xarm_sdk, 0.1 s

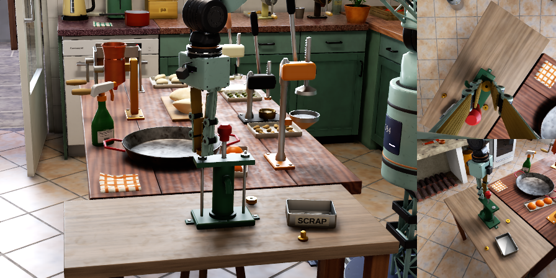R 878 435 981, 0 0 -100, 42 -91 0, 29. Camera 1190 2127 1562, -18 -93 -31, -98 18 1
arm.set_servo_cartesian([877.9, 434.6, 981.0, 180.0, -0.1, 24.8])
arm.set_gripper_position(139)

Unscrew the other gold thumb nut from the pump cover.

arm.set_servo_cartesian([878.1, 434.8, 980.8, 180.0, -0.1, 43.1])
arm.set_gripper_position(203)
